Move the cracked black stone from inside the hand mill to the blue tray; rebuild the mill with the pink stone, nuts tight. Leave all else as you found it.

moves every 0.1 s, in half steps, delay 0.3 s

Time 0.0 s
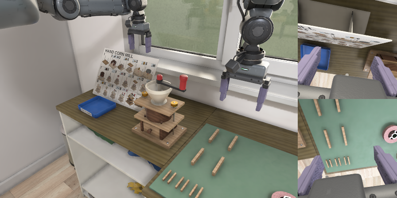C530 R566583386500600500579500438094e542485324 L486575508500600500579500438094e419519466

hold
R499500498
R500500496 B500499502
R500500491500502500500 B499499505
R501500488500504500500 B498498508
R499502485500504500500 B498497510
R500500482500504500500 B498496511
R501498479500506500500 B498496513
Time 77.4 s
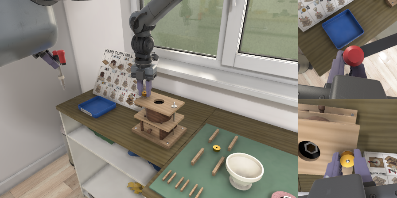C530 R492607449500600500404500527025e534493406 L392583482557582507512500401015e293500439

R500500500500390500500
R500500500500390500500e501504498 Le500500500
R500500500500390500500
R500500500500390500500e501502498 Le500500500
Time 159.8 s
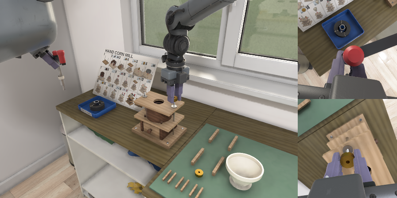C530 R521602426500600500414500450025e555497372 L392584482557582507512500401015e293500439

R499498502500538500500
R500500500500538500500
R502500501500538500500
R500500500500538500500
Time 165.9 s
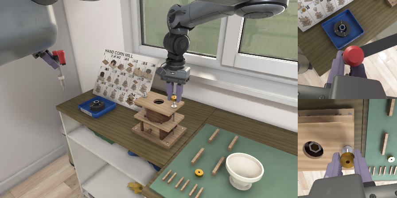C530 R521601426500600500587500451025e555506367 L392584482557582507512500401015e293501439

R500500500500538500500
R500500500500538500500
R500500500500538500500
R499500502500536500500e498524492
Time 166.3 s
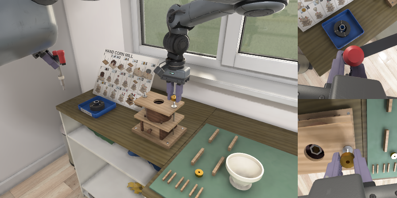C530 R521601426500600500581500441025e555505368 L392584482557582507512500401015e293501439

R497498505502526501500e492552486
R500500500500516500500e489570475
R504502497500508500500e490550481
Re496518491
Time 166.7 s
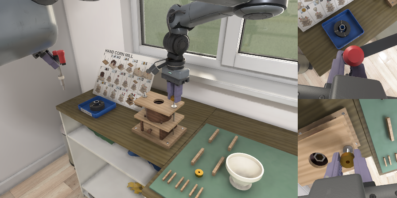C530 R521601427500600500561500421025e555508367 L392584482557582507512500401015e293501439

R503498504
hold
hold
R500498500500470500500e504484505
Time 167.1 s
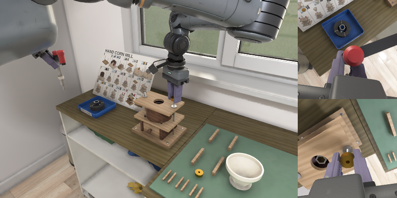C530 R521601426500600500554500416025e553518363 L392583482557582507512500401015e293501439

R498496499500436500500e508466511
R500496500500414500500e509450517
R500498500500400500500e508448518
R500500500500394500500e506458515
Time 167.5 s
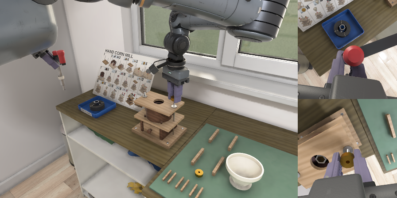C530 R521601426500600500562500421025e554516364 L392584482557582507512500401015e293501439

R500500500500394500500
R500498500500394500500
R500500500500392500500
R500500500500392500500
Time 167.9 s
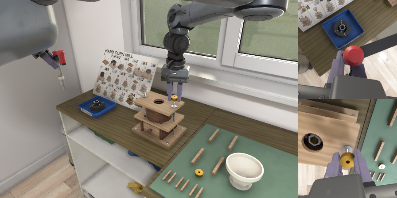C530 R521601426500600500598500482025e555506367 L392584482557582507512500401015e293501439

R500500500500392500500
R499500502500392500500e502486505
R499498502500392500500
R500498500500392500500
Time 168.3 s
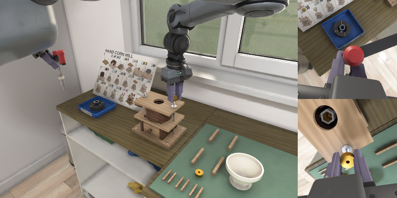C530 R521601426500600500581500559025e556505368 L392584482557582507512500401015e293501439

R500500500502392501500
R500500500502392501500
R500500500500394500500
R499500502501394498500e500490504
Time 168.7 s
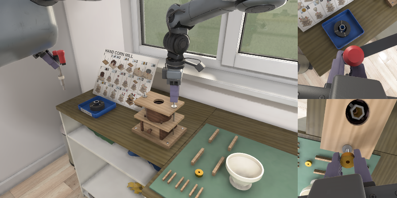C530 R521601426500600499512500599025e556503369 L392583482557582507512500401015e293501439

R501498503501392498500
R502498501500392500500
R500500500500392500500e500490504
R500500500500392500500
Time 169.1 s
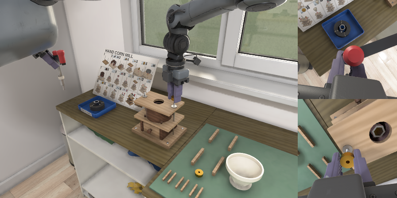C530 R521601426500600500436500577025e556502369 L392583482557582507512500401015e293501439

R500500500500392500500
R500500500500392500500
R500500500500392500500e500488504
R499498502499392502500
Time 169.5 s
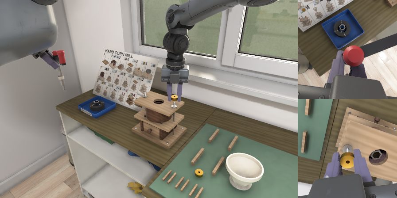C530 R521601426500600500400500506025e556500370 L392584482557582507512500401015e293501439

R499498502499392502500
R500500500500392500500
R500500500500396500500
R502500501500408500500e500488504
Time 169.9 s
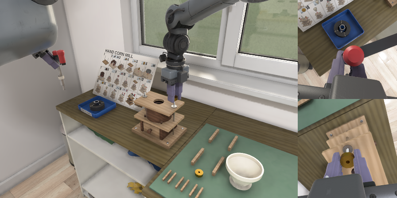C530 R521601426500600500428500431025e555498371 L392583482557582507512500401015e293501439

R502500501502426501500
R500498500500456500500
hold
R499500502500498500500
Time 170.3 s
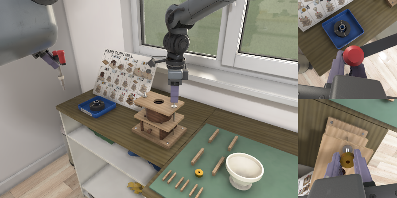C530 R521601426500600500496500400025e555497372 L392584482557582507512500401015e293501439

hold
hold
R500506500
R500512500
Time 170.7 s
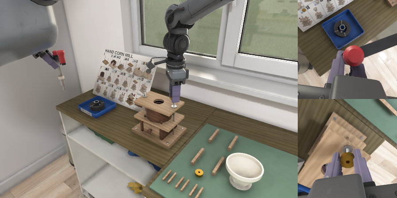C530 R521601426500600500515500401025e555496372 L392583482557582507512500401015e293501439

R500514500
R499510502
R499506502
hold
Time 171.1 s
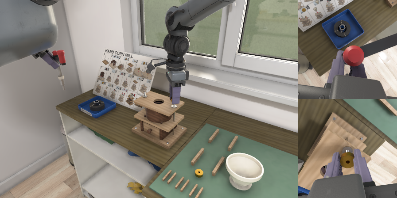C530 R521602426500600500515500401025e555497372 L392584482557582507512500401015e293501439

hold
hold
R500506500
R500512500
R500514500
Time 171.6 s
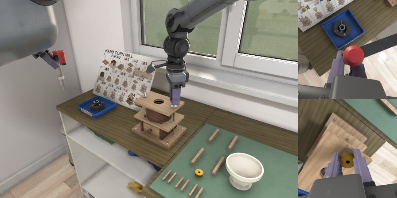C530 R522604426500600500515500401025e555497373 L392584482557582507512500401015e293501439

R499512502
hold
hold
hold
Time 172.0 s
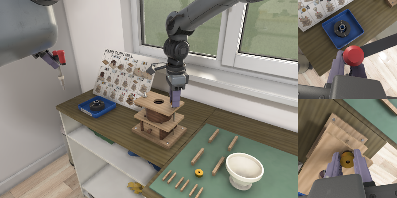C530 R522606426500600500515500401025e555498373 L392584482557582507512500401015e293501439

R497502501500530500500
R497502501500562500500
R497502501500584500500
R497502501500598500500e500508496
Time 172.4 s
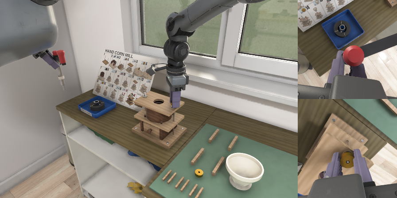C530 R522606426500600500512500401025e555499373 L392584482557582507512500401015e293501439

R497502501500604500500
R499502502500606500500
R498502503500606500500e500506500
R498502503500608500500
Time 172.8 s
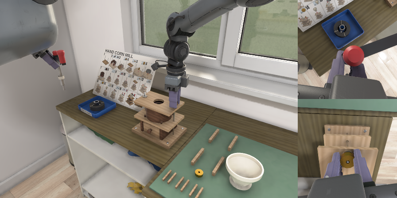C530 R522606426500600500449500414025e555500372 L392583482557582507512500401015e293501439

R498502503500606500500
R500502504500606500500
R500502504500606500500
R500502504500606500500
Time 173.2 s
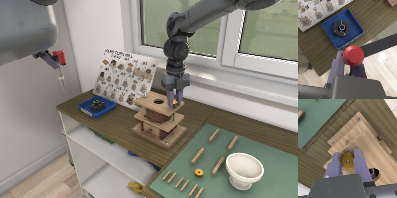C530 R521607426500600500403500477025e555502371 L392584482557582507512500401015e293501439

R501502503500606500500e499508497
R501502503500606500500
R503502504500606500500
R503502504500606500500e499504502
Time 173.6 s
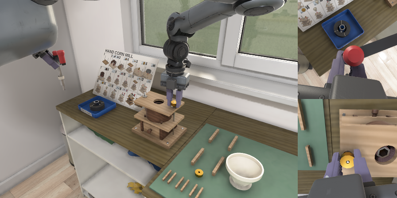C530 R521607426500600500415500553025e555505370 L392584482557582507512500401015e293501439

R503502504500608500500
R503502502500606500500
R503502502500606500500
R503502502500606500500
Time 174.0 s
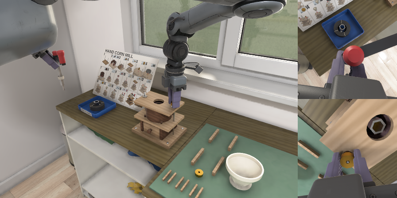C530 R521607426500600500478500598025e555506369 L392584482557582507512500401015e293501439

R502502501500608500500
R502502501500608500500e500506496
R503502499500606500500
R503502499500604500500
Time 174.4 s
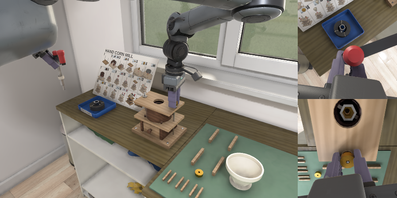C530 R521607426500600500555500584025e555508368 L392584482557582507512500401015e293501439

R501502498500606500500
R501502498500606500500e499506497
R501502498500604500500
R500502500500602500500
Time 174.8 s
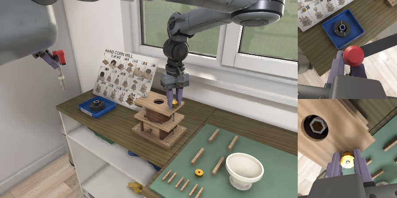C530 R521607426500600500598500518025e555510368 L392584482557582507512500401015e293501439

R498502499500592500500
R498502499500574500500
R498502499500542500500
Re502494501
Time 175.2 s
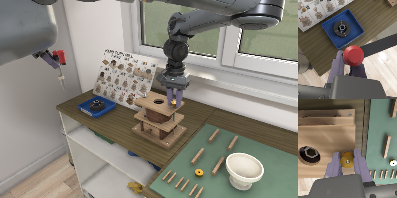C530 R522607426500600500583500444025e554512367 L392584482557582507512500401015e293501439

hold
hold
R498502499500500500510
hold
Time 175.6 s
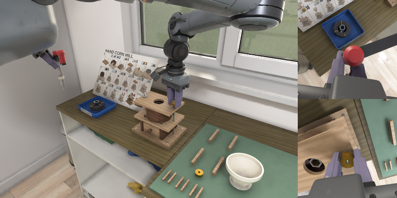C530 R522607426500600500565500424025e554512367 L392584482557582507512500401015e293501439

hold
hold
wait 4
R501498503500494500500
R501498503500468500500
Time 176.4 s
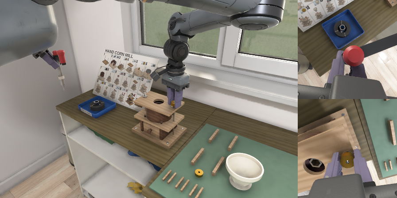C530 R522607426500600500565500424031e554512367 L392583482557582507512500401015e293501439

R500498500502440501500
R500498500502414501500
R500498500500398500500
R499500502500392500500e501490507
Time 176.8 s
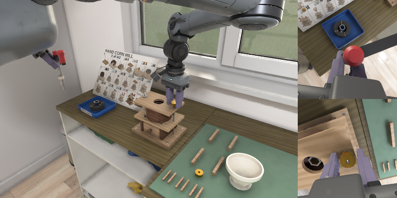C530 R521607426500600500573499432035e554512367 L392583482557582507512500401015e293501439

R499500502500392500500
R500500500500392500500
R500500500500390500500
R502500501501390498500e501486507
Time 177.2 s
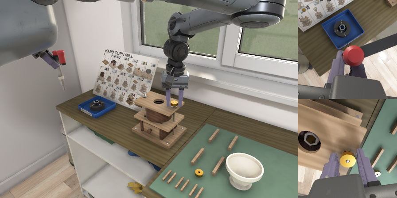C530 R521607426500600500600500497035e555510367 L392584482557582507512500401015e293501439

R501500503501392498500
R499500502500392500500
R500500500500392500500
R501500498500390500500
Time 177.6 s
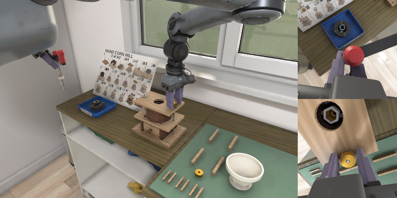C530 R521607426500600500570500572035e555508368 L392583482557582507512500401015e293501439

R500500500500390500500
R499500502500392500500e501486507
R500500500500392500500
R502498501500390500500
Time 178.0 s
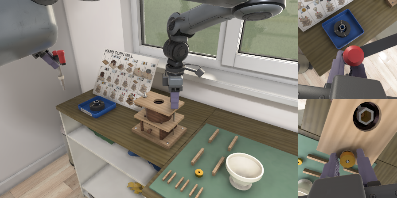C530 R521607426500600500495500600035e555507369 L392584482557582507512500401015e293501439

R500500500500390500500
R499500502500392500500
R500500500500392500500
R500500500500390500500e501488503
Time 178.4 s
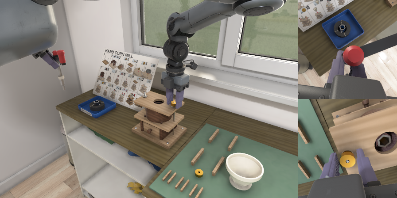C530 R521607426500600500423500564035e555505370 L392584482557582507512500401015e293501439

R500500500500390500500
R499500502500392500500
R500500500500392500500e501486507
R500500500500390500500
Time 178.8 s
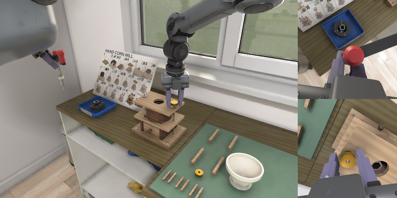C530 R521607426500600500401500487035e555503371 L392583482557582507512500401015e293501439

R500498500500390500500
R500498500499392502500
R500500500499394502500
R500500500500406500500
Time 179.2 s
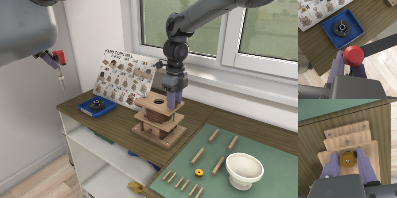C530 R521607426500600500443500418035e555501372 L392584482557582507512500401015e293501439

R499500502500424500465e499490506
R499500502500456500500
hold
hold
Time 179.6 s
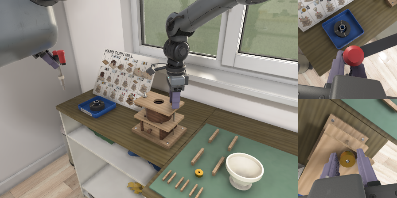C530 R521607426500600500517500401035e555499373 L392583482557582507512500401015e293501439

hold
hold
R500500500502504501500
R500500500500530500500
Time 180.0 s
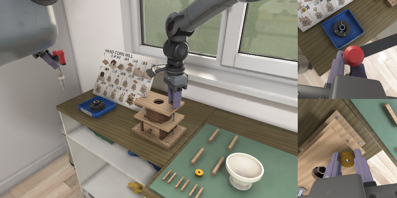C530 R521607426500600500536499407026e555498374 L392584482557582507512500401015e293501439

R500500500500562500500
R500500500500588500500
R500500500500602500500e501508494
R500500500500608500500
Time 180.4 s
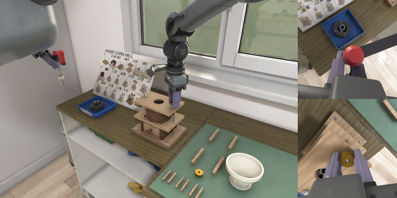C530 R521607426500600500520500402026e555498374 L392584482557582507512500401015e293501439

R500500500500608500500
R500500500500608500500e501508494
R500500500500608500500
R500500500500610500500
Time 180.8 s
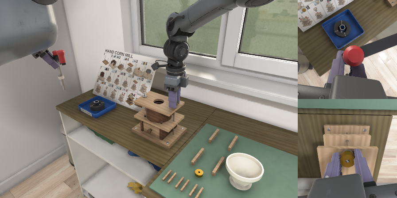C530 R521607426500600500447500415026e555501372 L392583482557582507512500401015e293501439

R500500500500610500500
R500500500500610500500e499508497
R500500500500608500500
R500500500500608500500
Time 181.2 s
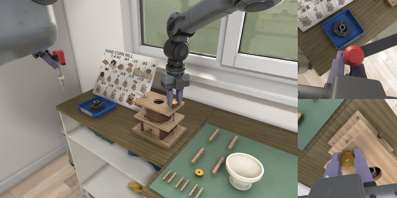C530 R521607426500600500402500482026e555503371 L392584482557582507512500401015e293501439

R500500500500610500500
R500500500500610500500e499502502
R500500500500610500500
R500500500500610500500
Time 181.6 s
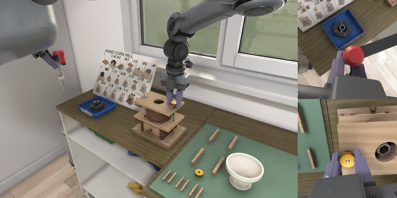C530 R521607426500600500420500560026e555505369 L392584482557582507512500401015e293501439

R500500500499608502500
R500500500499608502500
R500500500500610500500
R500500500500610500500
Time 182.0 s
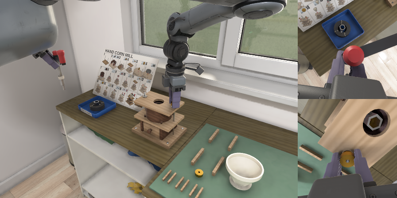C530 R521607426500600500490500600026e555506369 L392583482557582507512500401015e293501439

R499500502499608502500e499502502
R500500500499608502500
R500500500499610502500
R500500500499610502500
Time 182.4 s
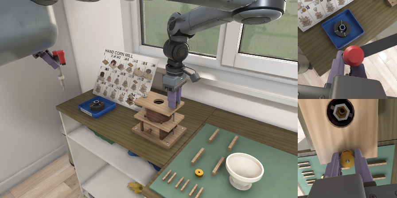C530 R521607426500600500567500575026e555509368 L392583482557582507512500401015e293501439

R499500502499608502500
R499500502500608500500
R499500502500608500500e501500498
R500500500502594501500
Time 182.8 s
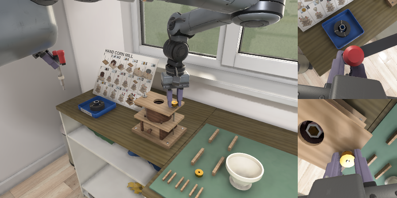C530 R521607426501600500600499502026e555510367 L392584482557582507512500401015e293501439

R500500500502576501500
R500500500500544500500
hold
R499500502502502501500
